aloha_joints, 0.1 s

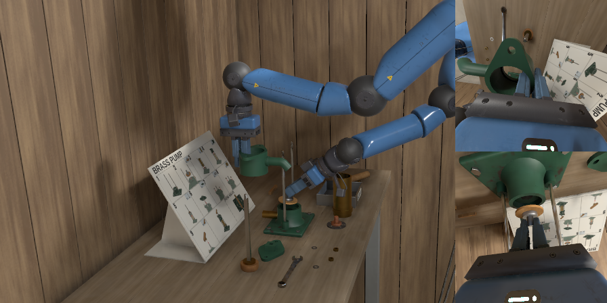R joints -33 11 65 -47 -37 61, 597 4 894, 80 0 -60, 0 100 0, 12. L joints 4 39 67 0 -106 -94, 653 255 1060, 0 0 -100, 100 0 0, 11. Torso joints 830. Base. Camera 141 1584 1497, 37 -89 -27, -93 -37 -6
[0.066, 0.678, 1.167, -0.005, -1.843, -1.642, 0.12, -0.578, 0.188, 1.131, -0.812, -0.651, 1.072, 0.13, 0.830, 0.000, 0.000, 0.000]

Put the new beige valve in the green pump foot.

[0.065, 0.682, 1.170, -0.006, -1.860, -1.641, 0.00, -0.572, 0.208, 1.082, -0.839, -0.626, 1.104, 0.00, 0.830, 0.000, 0.000, 0.000]
